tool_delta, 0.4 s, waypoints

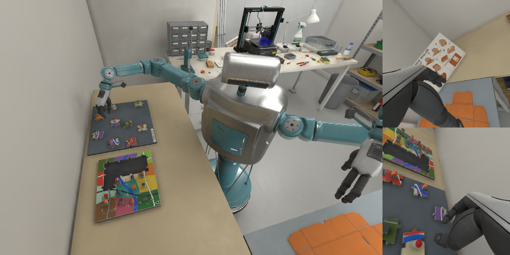R -436 683 826, 0 100 0, -33 0 -94, 13, tips 15 27 124, 15 67 125, 6 43 74. L 455 451 292, 0 100 0, 59 0 81, 96, tips 15 12 123, 21 -106 124, 4 -106 125. Base. Camera 1578, 3 68 74, 100 -5 0

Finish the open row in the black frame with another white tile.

R405362507501500509501t500500500i500500500m500500500 L500500500 B500500500
